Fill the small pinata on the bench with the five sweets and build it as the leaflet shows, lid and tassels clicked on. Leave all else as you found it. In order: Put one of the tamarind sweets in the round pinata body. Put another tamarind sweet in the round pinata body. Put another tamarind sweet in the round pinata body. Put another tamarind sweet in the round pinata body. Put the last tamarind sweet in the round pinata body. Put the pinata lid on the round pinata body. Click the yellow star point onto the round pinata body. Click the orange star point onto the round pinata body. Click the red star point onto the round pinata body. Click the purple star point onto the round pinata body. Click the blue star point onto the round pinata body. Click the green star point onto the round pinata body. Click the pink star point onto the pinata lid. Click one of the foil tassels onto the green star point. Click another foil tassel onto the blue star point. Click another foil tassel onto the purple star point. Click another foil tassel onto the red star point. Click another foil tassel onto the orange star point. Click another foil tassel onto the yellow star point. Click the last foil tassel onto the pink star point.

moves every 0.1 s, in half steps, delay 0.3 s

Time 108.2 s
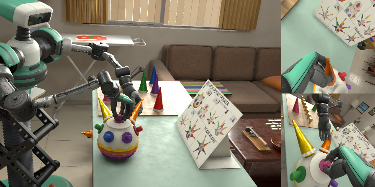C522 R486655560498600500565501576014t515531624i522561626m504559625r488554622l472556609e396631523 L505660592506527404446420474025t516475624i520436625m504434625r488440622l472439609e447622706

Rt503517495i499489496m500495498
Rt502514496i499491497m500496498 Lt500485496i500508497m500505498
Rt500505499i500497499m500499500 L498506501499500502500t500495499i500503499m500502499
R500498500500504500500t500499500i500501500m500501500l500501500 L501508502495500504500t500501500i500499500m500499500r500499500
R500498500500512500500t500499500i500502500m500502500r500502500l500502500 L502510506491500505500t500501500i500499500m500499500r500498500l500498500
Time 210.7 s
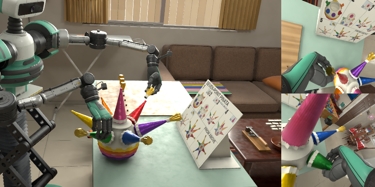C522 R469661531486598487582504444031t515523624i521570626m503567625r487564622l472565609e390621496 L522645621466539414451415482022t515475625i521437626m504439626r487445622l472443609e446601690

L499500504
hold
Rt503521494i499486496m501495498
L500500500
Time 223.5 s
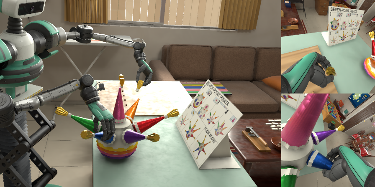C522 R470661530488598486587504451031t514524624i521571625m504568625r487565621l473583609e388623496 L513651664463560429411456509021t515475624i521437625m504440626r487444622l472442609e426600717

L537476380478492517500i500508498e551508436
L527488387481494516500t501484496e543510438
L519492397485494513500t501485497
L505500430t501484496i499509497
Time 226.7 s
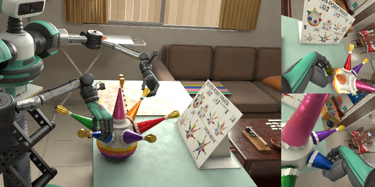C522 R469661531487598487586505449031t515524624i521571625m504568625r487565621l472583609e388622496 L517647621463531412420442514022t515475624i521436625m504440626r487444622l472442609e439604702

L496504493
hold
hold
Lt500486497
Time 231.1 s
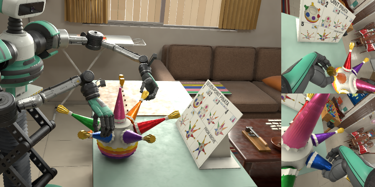C522 R471654532488598487589505454044t515517624i521578626m504575625r487573622l473579609e390619496 L516649619461529413420441515035t515481625i522430625m504432626r487439621l472436609e439605702

R573488494516434498500l500502500 L476500617520480505500
R575502492516434498500 L467508621524474506500r500496500
R575508492514436498500 L463510620528472505500
R577518493514438498500 L460512617531470506500
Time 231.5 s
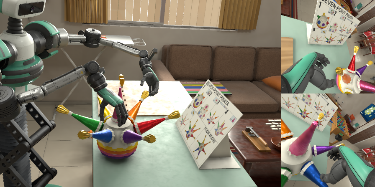C522 R484645533492599492600508494063t515508624i521586626m504586625r487586622l473588609e393616497 L517647637468536412421439504054t515488624i521419625m504419626r487421622l472418610e431601712

R575526492514444498500 L459512615531470508500
R548530495508464498500 L461514615531468508500
R520528498503482497500 L461514615533468507500
L459512613535466507500
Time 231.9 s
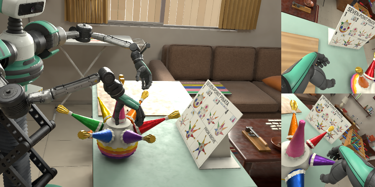C522 R499647532493600500591506540063t515507624i521586626m504586625r487587622l473589609e403615506 L509650662485553416425438475054t515487624i521419625m504419626r487419622l473417609e415599724

L457512614535464507500
L459514613535464507500
R500502500e500500500 L461516613536464509500e454508513
Re500498500 L463518612536464509500
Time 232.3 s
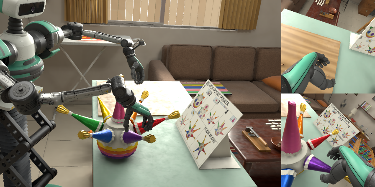C522 R504652532494600502586504551063t515507624i521586626m504586625r487587622l473589609e406616509 L502653687501571429438445444054t515487624i521419625m504419626r487419622l473417609e401599730

L463518612535466507500
R500500500 L461520613536466509500
L461518613533466507500
L463520612533468507500
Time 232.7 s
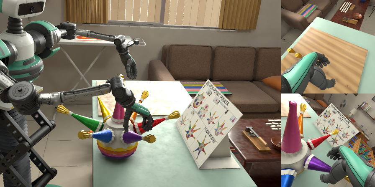C522 R504652532494600502586504551063t515507624i521586626m504586625r487587622l473589609e405615509 L494657711513586451459460418054t515487624i521419625m504419626r487419622l473417609e392600732

L465522612531470506500
L465526612529470507500
L465528612526472505500e494502502
L468532600522478504500e498504501
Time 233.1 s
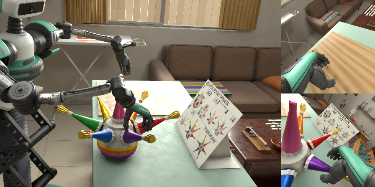C522 R504652532494600502586504551063t515507624i521586626m504586625r487587622l473589609e405616509 L486662735517596476481479404054t515487624i521419625m504419626r487419622l473417609e388599733

L476536584518482503500e506504500
L487532549511490503500
L495524520507494502500
L499512504
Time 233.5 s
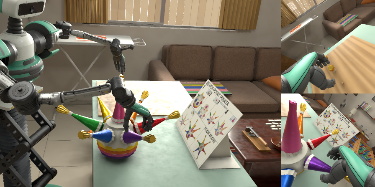C522 R504652532494600502586504551063t515507624i521586626m504586625r487587622l473589609e406616509 L480667756517598493498494400054t515487624i521419625m504419626r487419622l473417609e387599733

L500504500
L499500498
hold
hold
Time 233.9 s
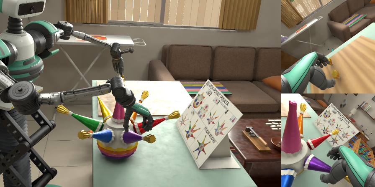C522 R504652532494600502586504551063t515507624i521586626m504586625r487587622l473589609e406616509 L478672763516599500504499400054t515487624i521419625m504419626r487419622l473417609e389600733

hold
hold
L499500498
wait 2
L500498500
hold
R500506500t500506500i500496500m500495500r500495500l500495500 L502506499t500494500i500505500m500505500r500505500l500505500
R498518501501500502500 L501522498
R497532503i500496500m500495500r500495500 L501536498i500505500m500506500r500505500l500505500
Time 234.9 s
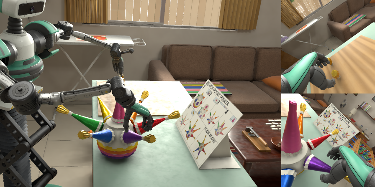C522 R504652532494600502586504551063t515507624i521586626m504586625r487587622l473589609e405616509 L478672762516599500504499400054t515487624i521419625m504419626r487419622l473417609e389600733

R499538502t500505500i500495500m500495500r500495500l500496500 L504542499t500496500i500505500m500506500r500505500l500505500
R498534501t500504500i500495500m500495500r500495500l500496500 L504540499t500496500i500505500m500506500r500506500l500505500
R498528499t500504500i500495500m500495500r500495500l500496500 L504532499i500505500m500506500r500506500l500505500
R498518499t500504500i500495500m500495500r500495500l500496500 L500520500t500496500i500505500m500506500r500506500l500505500
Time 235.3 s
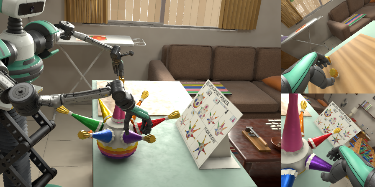C522 R504657532493600502586505551052t515513624i521581626m504580625r487581622l473583609e405618509 L479679762515599500503499400042t515482624i521425625m504425626r487424622l473423609e392600732

R498510501t500504500i500495500m500495500r500495500l500496500 L498508501t500496500i500505500m500506500r500506500l500505500
Rt500504500i500494500m500495500r500495500l500496500 Lt500496500i500505500m500506500r500506500l500505500
Rt500504500i500494500m500495500r500495500l500496500 L500500500t500496500i500505500m500506500r500506500l500505500
Rt500504500i500499500m500495500r500495500l500496500 Lt500498500i500502500m500506500r500506500l500505500
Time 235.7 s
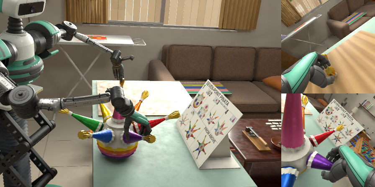C522 R503662532493600502586505551041t515518624i521575626m504574625r487575622l473577609e404620510 L479684762516599500503499400030t515477624i521431625m504433626r487432622l472429609e394600732

Rt500499500m500495500r500495500l500496500 Lt500501500i500499500m500506500r500506500l500505500
Rm500495500r500495500l500495500 Lt501494499i500503499m500501499l500506500
Rt500505499i500494499m500499499r500496500l500494500 Lt501485496i500507498m500502498
Rt501516497i500491498m500499499l500495500
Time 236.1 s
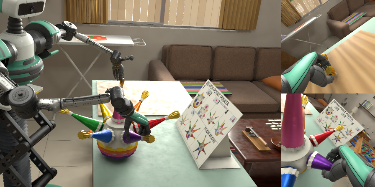C522 R503662532493600502586505551036t515520625i521573626m504569625r487568622l472573609e404620510 L479684762516599500503499400026t515477625i521433626m504439626r487439622l472435609e394600732

Rt502524494i500488497m500497498 Lt500489498
Ri500488497m500495498 Lt501487497i499509498m501505498
Rt502521495i500486497m500494498r500499500l500499500 L500498500t502486497
Lt502485496i499510498m501506498r500501500l500501500
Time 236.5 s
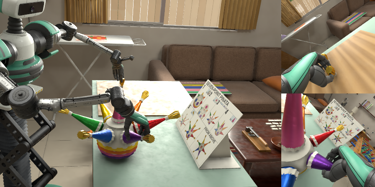C522 R503662532493600502586505551033t515522624i521571625m504568625r487565622l472567609e404620510 L479684762516599500503499400023t515473624i521433625m503438626r487441622l472440609e395600732

Ri499486497 L500498500
hold
hold
R492500494500508500500 L500486500
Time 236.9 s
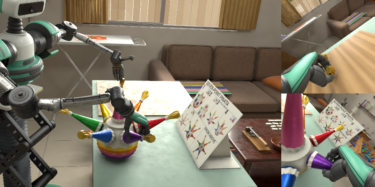C522 R503662532493600502586505551032t515523624i522571626m504568625r487564622l472566609e404620510 L479684762516599500503499400022t515473624i521434626m504438626r487442622l472440609e394600732

R485498490500516500500 L501472496498502499500
R471498485500526500500 L509454473494504500500
R462500484500534500500 L518442445490508501500
R458500483500538500500 L529444417484512502500t502484496i500511497
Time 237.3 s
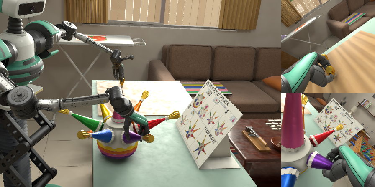C522 R502662532493600502588505548032t515523624i521571626m504568625r487564622l472566609e404620509 L479682762516599500503499400022t515473624i521434626m504438626r487442622l472441609e394600732

R457500487500538500500e451502460 L536454399480516502500t502482495i500512496m500507497
R458500491502538499500 L540464389476518503500t502480494i499514496
R457500495502538499500m501493498r500497499 L542466389474518503500t502479494
R456500498500538500500 L542468391472520504500i499513496
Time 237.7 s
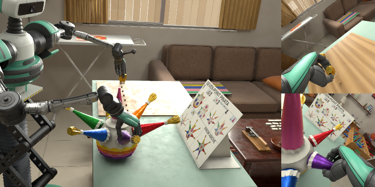C522 R494661528495600503597505522032t514523624i521571626m504568625r487564622l472566609e392622499 L485670746515598488495489401022t515473624i521434626m504438626r487442622l472441609e393599732

R456500500501538502500 L540470391469522502500
R457500502501538502500 L540472391468522503500
R458500505501538502500t505520495 L542472389468522503500
R459500509501538502500 L544472388468524503500
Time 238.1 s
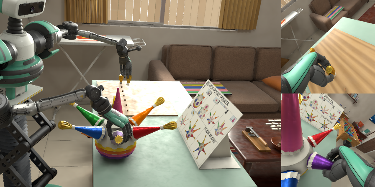C522 R485661527496600505600504495032t514523624i521571626m504569625r487564622l472566609e384623494 L493664722509594467482469406021t515473624i521434626m504438625r487442622l472441609e400599730

R460500511501538502500 L542472389468524503500
R459502516500538500500 L542474389468524503500
R461502517500536500500 L542474389468522503500e555488472
R469500515501530502500 L542476389468522503500
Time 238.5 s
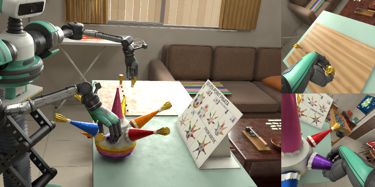C522 R476661528497600506595504468032t514523624i521571626m504569625r487564622l472566609e380624492 L501658698500584446469449420021t514473624i521434626m504438625r487442622l472441609e410598726

R478500512501522502500 L544474388467522501500
R490502507499512502500 L541478387468522503500
L541476387469522502500
R500500500500502500500 L541478387471520502500
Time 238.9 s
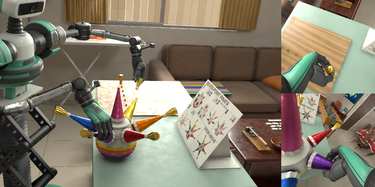C522 R469661531499600506586504448032t515523624i521571626m504568625r487563621l472566609e379625492 L510652674488569429458431440021t514473624i521434626m504438625r487442622l472441609e423597719

L539480385473518501500
L538480383475518501500e557504428
L534482385477516500500e555504422
L526488391480514502500e546508425
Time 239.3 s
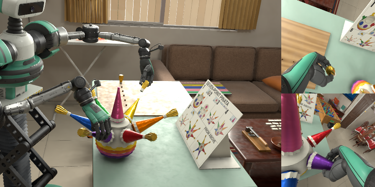C522 R469661532499600506584504447032t514523624i521571626m504568625r487563621l472566609e380626492 L517647652477555420453421460021t514473624i521434626m504438625r487442622l472441609e433597710

L515496404484510500500
L503504435
Rt505520495 L497504468496500499500t504480494i499514496
L495504489498500501500
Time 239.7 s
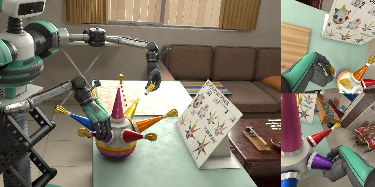C522 R469661531499600506584504447032t514523624i521571626m504568625r487563621l472566609e380626492 L523644627465540415450416480021t514473624i521434626m504438625r487442622l472441609e446599691

hold
hold
hold
hold
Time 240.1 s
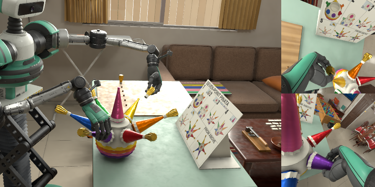C522 R469661532499600506584504447032t515523624i521571626m504568625r487563621l472566609e380626492 L522645622465539415450415482021t515473624i521434626m504439625r487442622l472441609e446600690

hold
L501500502
hold
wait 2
L491502505499496498500
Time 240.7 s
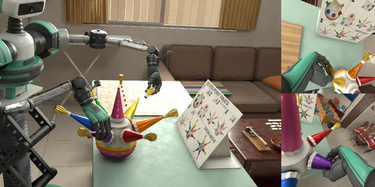C522 R469661532499600506585504447032t515522624i521571626m504568625r487563621l472566609e380625492 L522645622465539415450415482021t516473624i521434626m504439625r487442622l472441609e446600690

L479502508497492497500
L468504511495488497500t501480494m501506498
L461504511493486496500
L463506510493488496500
L471504508495490497500
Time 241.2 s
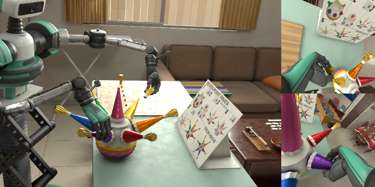C522 R469661531499600506585504447032t515522624i521571626m504568625r487563621l472566609e380625492 L520645623468539413450416481021t516473624i521434626m504439625r487442622l472441609e444600694

L485502504
hold
hold
hold
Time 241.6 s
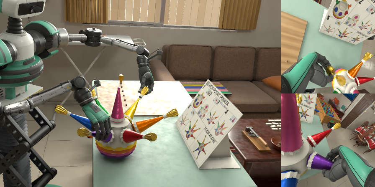C522 R469661532499600506584504447032t515522624i521571626m504568625r487563621l472566609e380626492 L513646625478535409449416480022t515473624i521434626m504438626r487442622l472441609e436601706

L501502496
Rt506521495i499485496 L499504490498502501500
L499504488
L497504488
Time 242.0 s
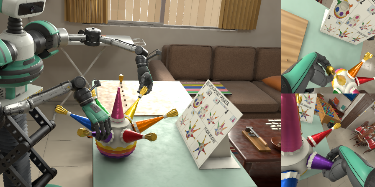C522 R469661532499600506585504447032t515522624i521571626m504568625r487563621l472566609e380625492 L513646625477535409449416480022t515473624i521434626m504438626r487442622l472441609e436601706

L495504491
L495504491
L496504493
L496504493t503480494i499515495
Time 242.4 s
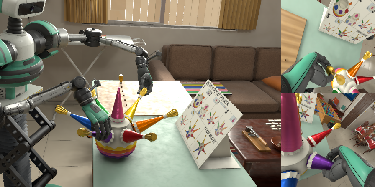C522 R469661532499600506585504447032t515522624i521571626m504568625r487563621l472566609e380625492 L512647622477534409449416481022t515473624i521434626m504438626r487442622l472441609e437602705

hold
hold
L500500500
hold
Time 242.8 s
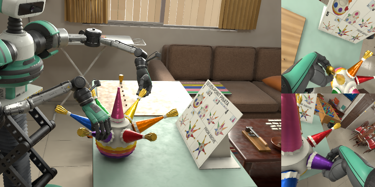C522 R469661532499600506585504447032t515522624i521571626m504568625r487563621l472566609e380625492 L512648621477534409449416481022t515473624i521434626m504438626r487442622l472441609e437602705

Rt506525493i499484495m500493497 L501500498t503476492i500516494m500508497
R501502502t506529491i499481495m500491497 L497494490506500498500t504472490i500519493m500509496
Rt506530491 L495488483512500497500t504471489
R503504503t506530490 L495490481t504469489i499521493m501510496r500502500l500501500e505482495
R504504505i499481494r501498499 L494500485
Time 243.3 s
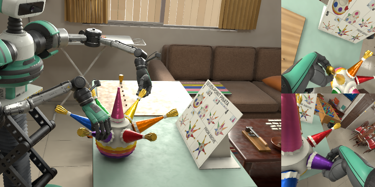C522 R469661532499600506585504447032t515522624i521571626m504568625r487563621l472566609e380625492 L512648621477534409449416481022t515473624i521434626m504438626r487442622l472441609e437602705

R504504507 L494508487
R507506509 L494510485
R507508509501500502500e507496502 L493512483
L491514482
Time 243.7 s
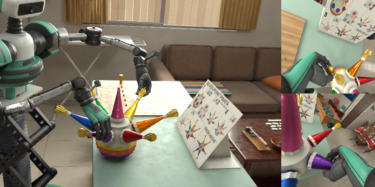C522 R469661532499600506584504447031t514523624i520571626m504568625r487563621l472566609e380626493 L511647618478539411448418477021t515473624i523435626m504439626r487444622l472442609e438599704

Rt510530491
L492512486
R501504504 L495506491t503468488i497519494m500510496
R500502500 L499502498
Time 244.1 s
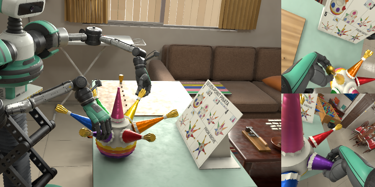C522 R469661532498600505584505447032t512523624i520570625m504568625r488564621l472566609e381625493 L511647617478539411448418477021t515473624i523435626m505439626r487444622l472442609e438599704

R499502498 L503498503
R499500498 L504496507
L503494510
L505494509
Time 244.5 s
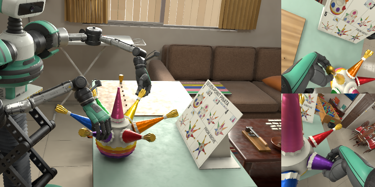C522 R469661532498600506585505447032t514522624i520570625m504568625r488564621l472566609e380625492 L511647618477539411448418477021t515472624i521434626m504438626r487444622l472442609e438599704

hold
hold
hold
hold
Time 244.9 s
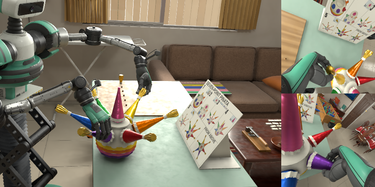C522 R469661532498600506585505447032t515522624i520571625m504568625r488563621l472566609e380625492 L512646619477539411448418477021t515472624i521434626m504438626r487444622l472442609e438599704

Rt507525493i500485496m500493497 L496504495t502475491i500516495m501509496
Rt503510498i500494499m500497499r500499500 L493508490t501490498i500506499m500504499
Rt500499500i500501500m500501500r500501500 L496514495496500501500t500501500i500499500m500499500
R499500498t500499500r500502500l500502500 L504516505492500502500t500501500m500499500r500498500l500498500
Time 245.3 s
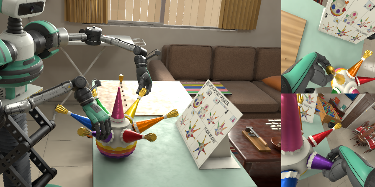C522 R469661532498600506585505447032t515522624i520571625m504568625r488563621l472566609e380625492 L511646619477539411448418477021t515472624i521434626m504438626r487444622l472442609e438599704

R499490498t500499500i500502500m500502500r500502500l500503500 L505520509491500505500t500501500i499498500m500498500r500497500l500497500
R501474498499500498500t501498500i500502500m500502500r500503500l500504500 L505518511491500505500t500501500i499498500m500497500r500496500l500496500
R502438491499496498500t500495500i500505500m500506500r500506500l500506500 L507508517t500504500i500495500m500494500r500494500l500494500
R503406482498492499500t500493500i500507500m500509500r500512500l500513500 L510494528t500509499i500491499m500489499r500488500l498485500
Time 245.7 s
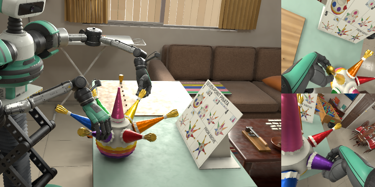C522 R469661532498600506585505447036t515520624i520572626m504569625r488564621l472567609e380625492 L511649619477536410449417480025t515475625i521432626m504437626r487444622l472441609e438601704

R502386464498484499500t500495500i500505500r500512500 L514476558504500499500t500514499i500488499m500485499r500484500l500483500
R500386446496476499500r500509500l500508500 L516468589508498500500t500511499m500487499l501486500
R482388436496472499500 L508472610513496496500t500505500i500496500r500488500l502491500
R460394438496472499500 L494486620517496495500m500497500r500492500l501495500
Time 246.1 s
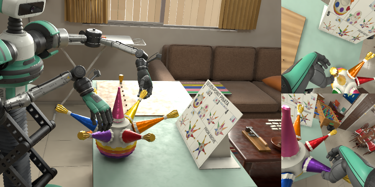C522 R470644528499600505588503452049t515514624i520579626m504578625r488575621l472579610e381619490 L514648626476534409450415482043t515483624i521423626m504426626r487431622l471426609e437602706

R437406459496474499500t500501500e444456470 L481496624521496494500e453482546
R429422482496480499500e443460474 L474502623524496495500
R441450498498486499500e458474485 L472506622526494495500t500499500
R466476503 L469512621526494495500
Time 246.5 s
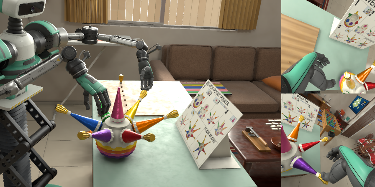C522 R463622516499600502595502470050t515514624i520579626m504579625r488579621l472582610e373610485 L513645650480545413448420470054t515488624i521419625m504418625r487419622l473417609e429599714

R487494504501498502500 L469512621527494492500
L469514619529494492500
L466514617529494494500
L464514616529494494500
